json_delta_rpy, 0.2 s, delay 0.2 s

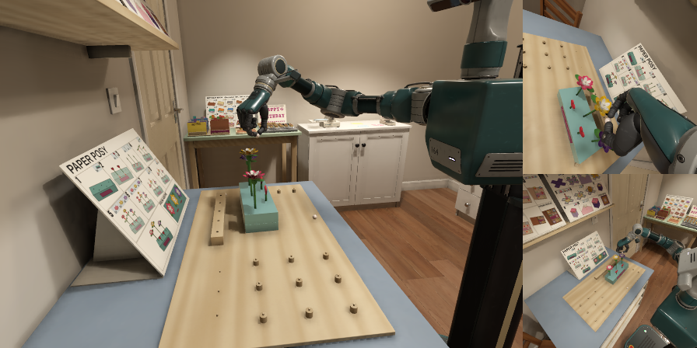R 567 -151 237, -1 0 -100, 62 79 0, 1, tips 17 33 107, 19 56 109, 7 43 69, -10 41 61, -21 39 56. Base. Camera 490 691 404, 7 -94 -32, -100 -7 -3

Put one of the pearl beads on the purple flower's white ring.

{"arm": {"position": {"x": 8.3, "y": -8.1, "z": -21.0}, "rotation": {"roll": -0.1, "pitch": 0.0, "yaw": -2.2}, "grip": 0.00}}
